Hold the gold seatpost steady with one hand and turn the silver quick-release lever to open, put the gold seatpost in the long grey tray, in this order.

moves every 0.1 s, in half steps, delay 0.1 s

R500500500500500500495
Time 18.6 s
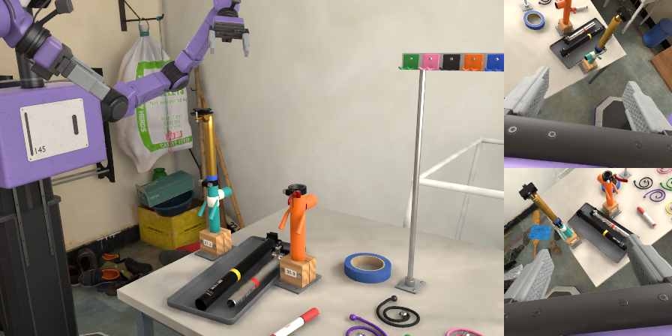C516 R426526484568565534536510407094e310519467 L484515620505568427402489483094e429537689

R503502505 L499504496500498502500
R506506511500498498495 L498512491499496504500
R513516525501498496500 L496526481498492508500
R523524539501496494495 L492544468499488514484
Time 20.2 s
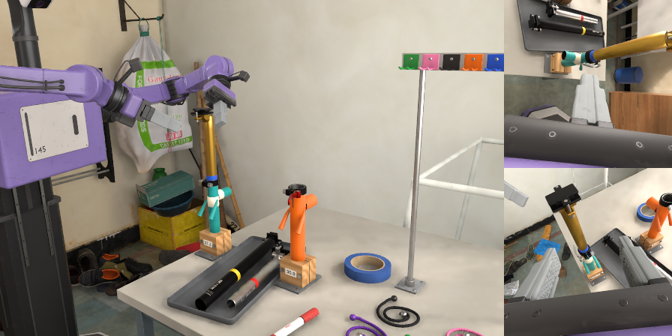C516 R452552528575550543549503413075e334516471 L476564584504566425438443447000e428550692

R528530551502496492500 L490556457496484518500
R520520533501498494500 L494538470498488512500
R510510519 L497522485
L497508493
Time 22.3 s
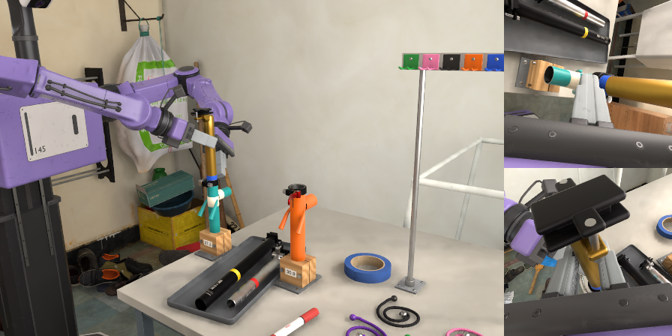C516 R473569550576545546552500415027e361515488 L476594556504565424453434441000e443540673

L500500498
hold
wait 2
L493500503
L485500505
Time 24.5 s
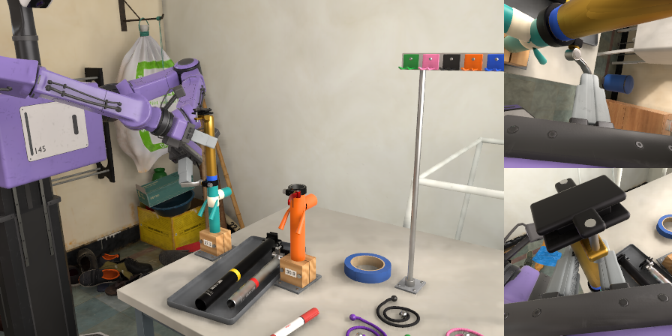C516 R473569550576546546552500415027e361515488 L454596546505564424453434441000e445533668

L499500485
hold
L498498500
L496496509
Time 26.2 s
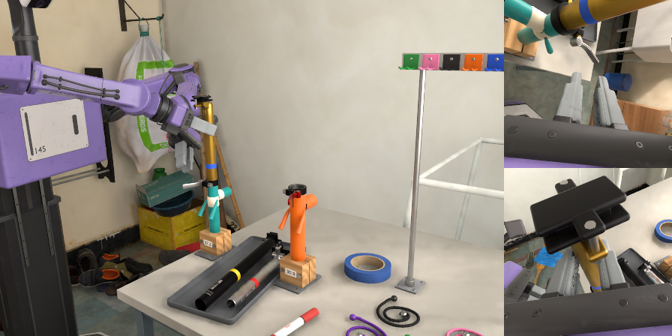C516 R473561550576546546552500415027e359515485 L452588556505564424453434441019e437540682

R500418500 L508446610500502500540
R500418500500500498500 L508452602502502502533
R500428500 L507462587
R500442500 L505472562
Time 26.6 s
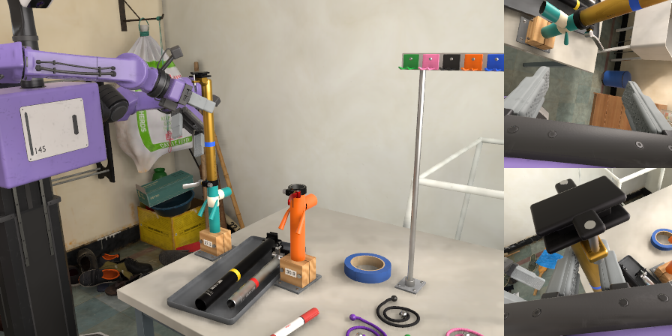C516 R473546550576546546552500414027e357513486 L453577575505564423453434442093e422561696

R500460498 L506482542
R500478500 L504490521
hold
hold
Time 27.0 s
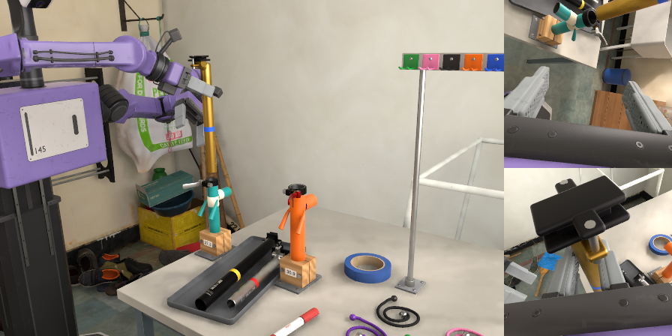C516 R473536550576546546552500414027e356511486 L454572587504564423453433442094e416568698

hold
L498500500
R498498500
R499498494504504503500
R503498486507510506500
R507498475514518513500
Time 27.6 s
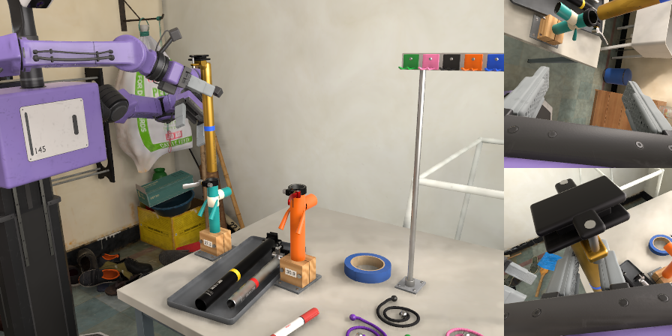C516 R473536550576546546551501414027e356511486 L454572587504565424453434442094e416568698

R511498466521528519500
R515498456528536524500
R517500448531542529500
R516502444532544531500
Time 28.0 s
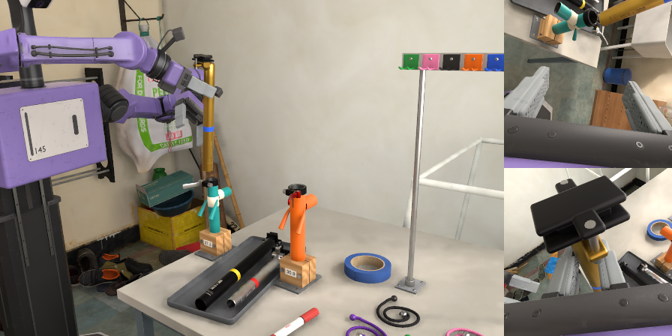C516 R475536544578549540536517408027e355509488 L454572587504565424453434442094e416568698

R516504442532544531500
R516506444532544531500
R515510446532544531500
R513512448532546531500e515490528
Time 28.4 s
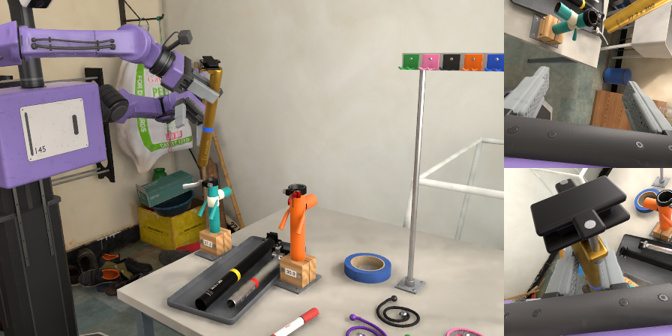C516 R478537534576558530505541409027e356506492 L454572587504565424453434441094e416568698

R511516449532546531500e517494528
R511518449532546531500e521500525
R509524449532544531500e524508521
R508530451534544532500e529512518
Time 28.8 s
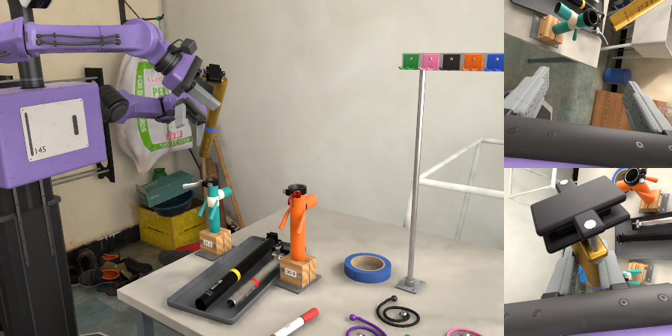C516 R481540524570568522469556423027e360506496 L454572587504565424453434441094e416568698

R506534452534544532500
R505538454532544531500
R503544458532544531500
R502554460532544531500
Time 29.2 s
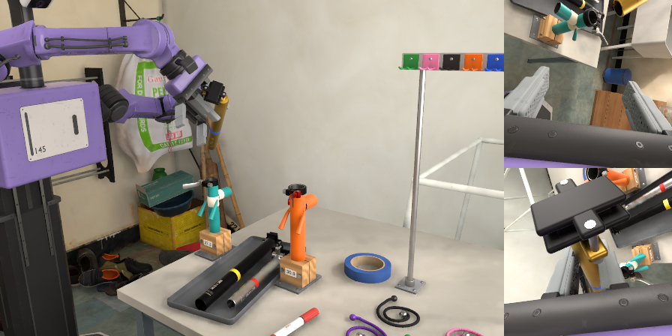C516 R482546515561577519439561450027e365509499 L454572587504565424453434441094e416568698

R500562461532544531500
R496576462532544531500
R493586466532542531500
R489602473531540529500
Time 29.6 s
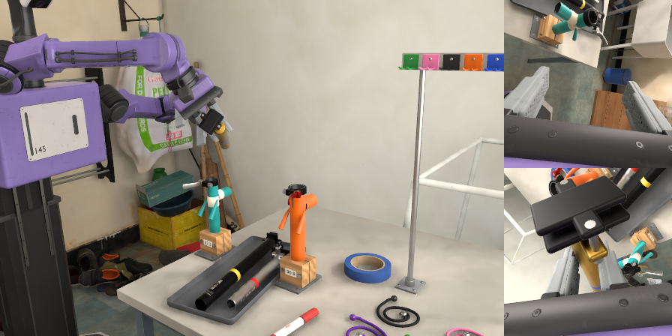C516 R483558507550584520417553483027e371516500 L454572587504565424453434441094e416568698

R486614481527536526500
R482622486524530521500
R479624494521526519500
R476626497517522516500
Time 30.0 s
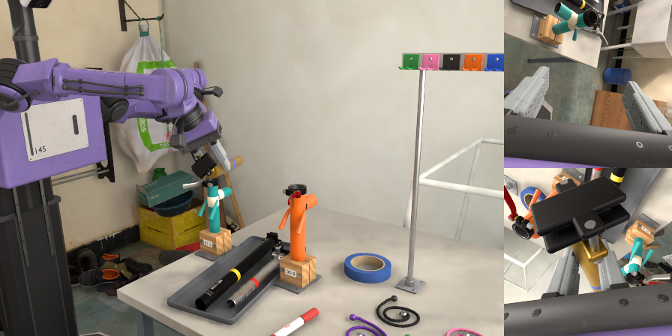C516 R481576503541588525409540510027e375525497 L454572587504565424453434441094e416568698

R476626499515520515500e506544483
R475626501515518515500
R477624501516518513500
R477624501516518513500
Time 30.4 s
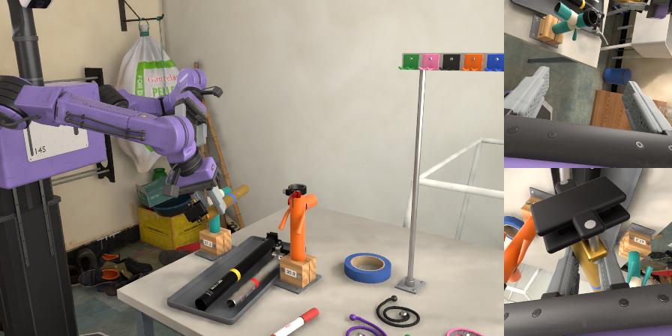C516 R476602503535589530408526529027e376534494 L454572587504565424453434441094e416568698

R479618502514518513500
R482604500512516511500
R485584501511514508500
R487558501507510506500
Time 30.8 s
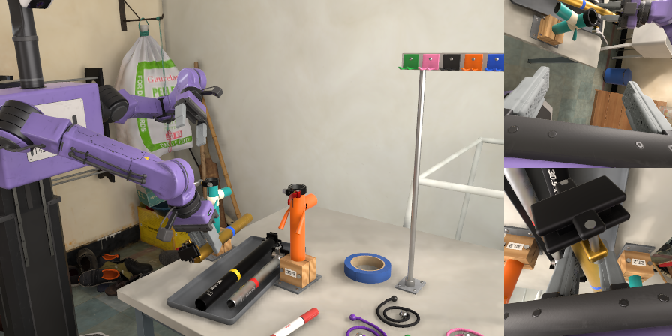C516 R473625503530589534410515541027e378546492 L454572587504565424453434441094e416568698

R492536500505506503500
R496516501
hold
hold
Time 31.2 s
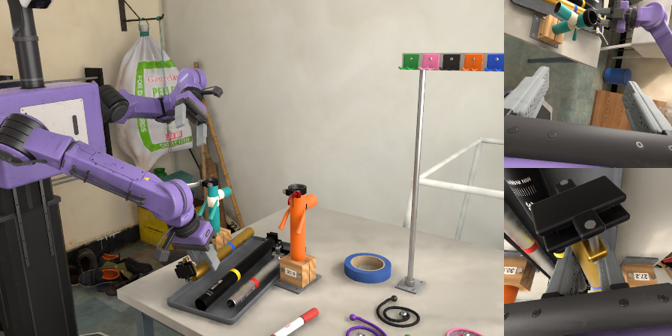C516 R471634503529589536412511546027e378552492 L454572587504565424453434441094e416568698

R500498500
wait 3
R498502500
R498508500
R498512500
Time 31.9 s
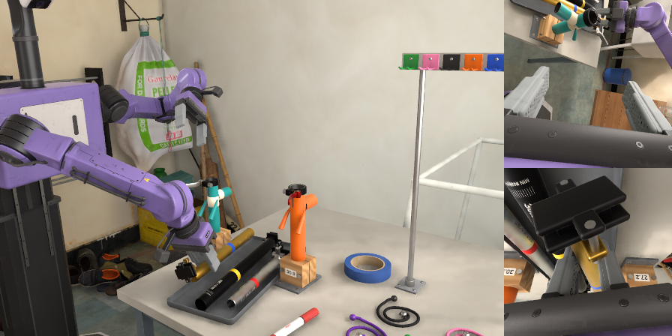C516 R471634503529589536412511546027e378552492 L454572587504565424453434442094e416568698

R500512500
R500510502
R500510502
R500510500
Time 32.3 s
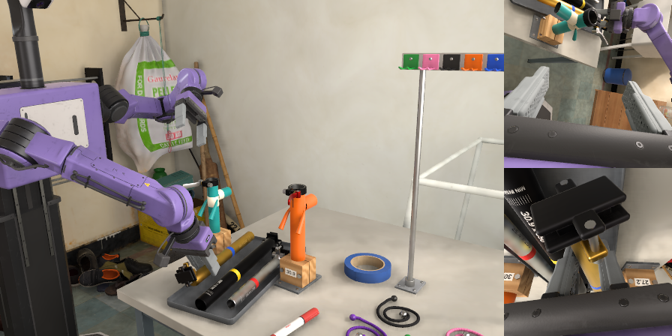C516 R471636503529589536412511546027e379554493 L454572587504565424453434441094e416568698

R500512500
R500512500
R498512500
R498512500
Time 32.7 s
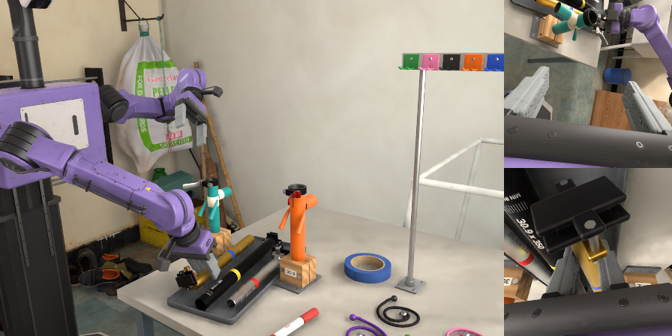C516 R471639503529589536412511546027e379556494 L454572587504565424453434441094e416568698

R498512500
R500510500
R500510500
R500512500
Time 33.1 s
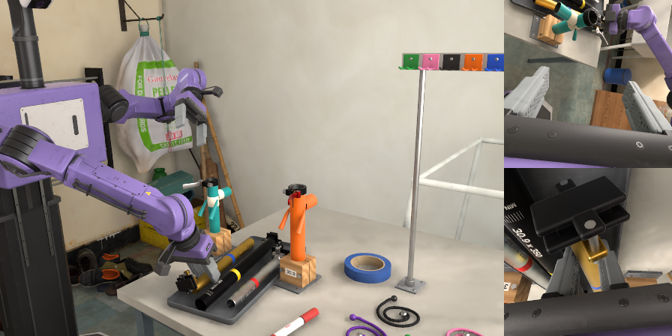C516 R471641503530589536412511546027e379558494 L454572587504565424453434441094e416568698

R500512500
R500512500
R500498500
hold
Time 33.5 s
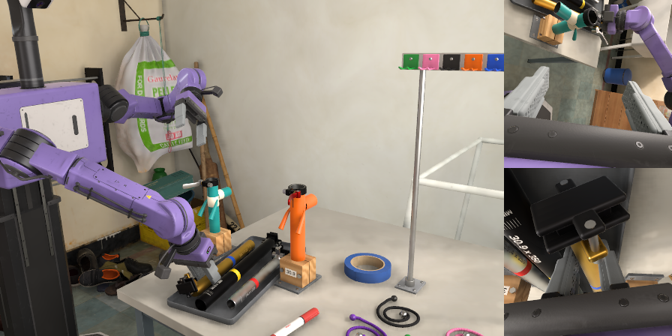C516 R471643503530588536412511546027e379560495 L454572587504565424453434442094e416568698

hold
hold
hold
hold
R498498500500500500511
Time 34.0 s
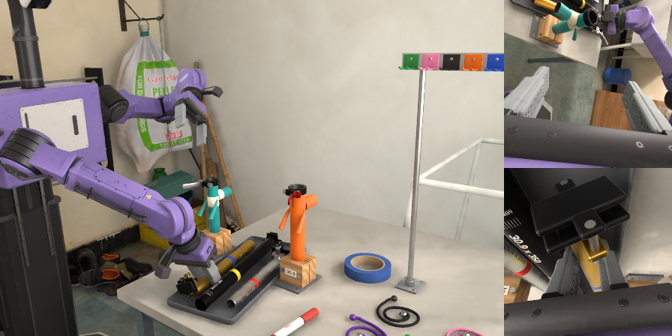C516 R471643503530589536412511546027e379560495 L454572587504565424453434442094e416568698

R498500500
hold
R500494500
R500482500
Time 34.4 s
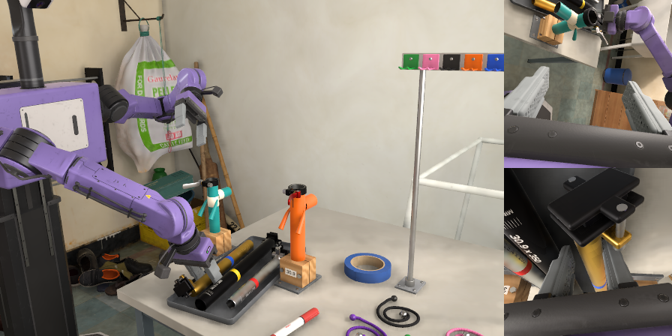C516 R471643503530588536412511546038e379559495 L454572587504565424453434442094e416568698

R500460498
R498434498e489456475
R495412495
R490400490500500500519
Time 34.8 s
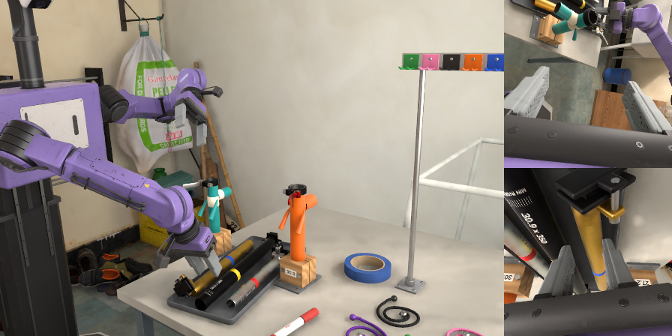C516 R471637503530589536412511546038e378555492 L454572587504565424453434442094e416568698

R484394480
R477390475502500502536
R475394470
R475402472502500502518
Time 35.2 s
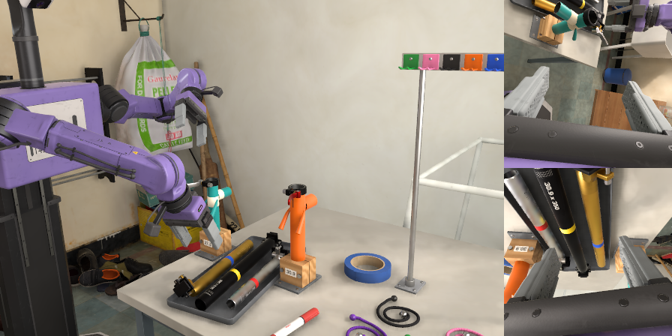C516 R468615499530589536412511546076e373541487 L454572587504565424453434442094e416568698

R480422478
R485446485
R492470490
hold
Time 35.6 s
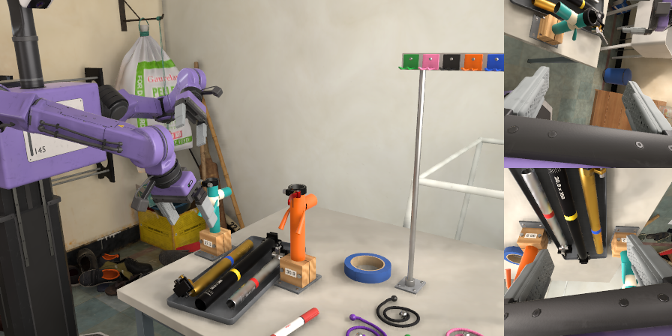C516 R465602495529589536412510547094e368532484 L454572587504565424453434442094e416568698

hold
hold
hold
hold
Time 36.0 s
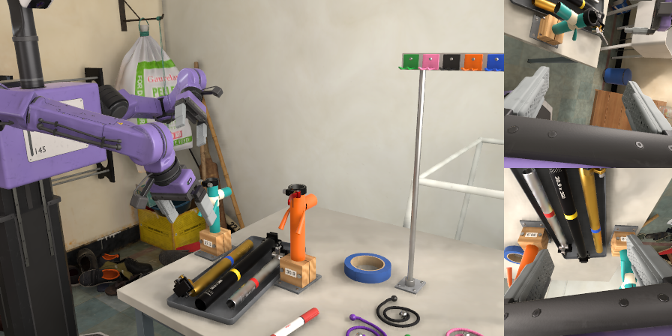C516 R464601495529589536412510546094e367532484 L454572587504565424453434442094e416568698

hold
hold
hold
hold
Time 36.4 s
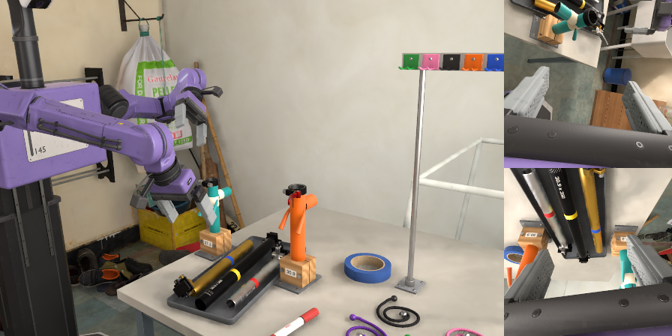C516 R464601495529589536412510546094e367532484 L454572587504565424453434442094e416568698

hold
hold
hold
hold
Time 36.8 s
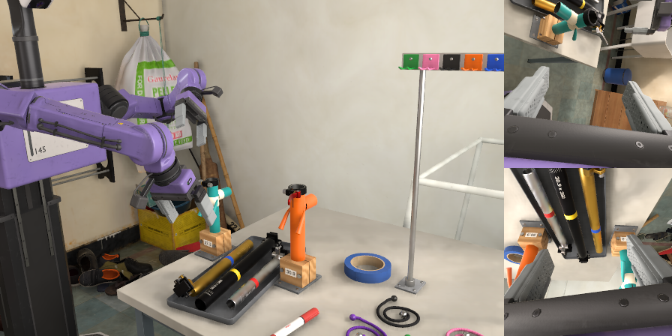C516 R464601495529589536412510546094e367532484 L454572587504565424453434442094e416568698

done
